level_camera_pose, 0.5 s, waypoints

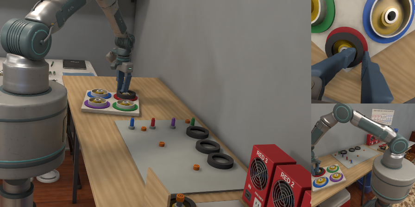R -105 628 1921, 0 100 0, -64 0 77, 21. Base. Camera 676, 4 33 94, 99 -11 0
R474657730500600500436500577021 B500500500

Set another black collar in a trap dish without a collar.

R476645727500600501436500577030
